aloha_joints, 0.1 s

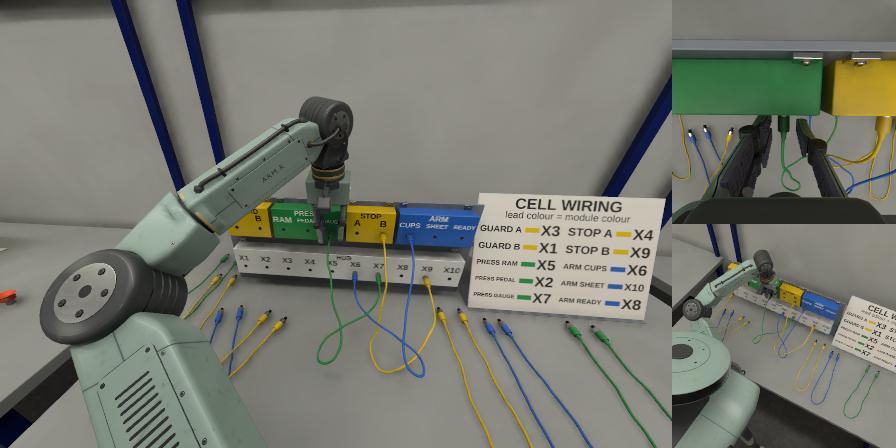R joints -62 110 59 95 -107 -108 -43, 702 77 220, 21 1 -98, 2 -100 0, 30. Torso joints 572. Base. Camera 247 11 481, 88 10 -46, 12 -99 0
[-1.079, 1.928, 1.026, 1.661, -1.867, -1.893, -0.756, 0.25, 0.572, 0.000, 0.000, 0.000]

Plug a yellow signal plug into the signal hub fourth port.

[-1.070, 1.963, 1.013, 1.662, -1.903, -1.899, -0.786, 0.25, 0.572, 0.000, 0.000, 0.000]
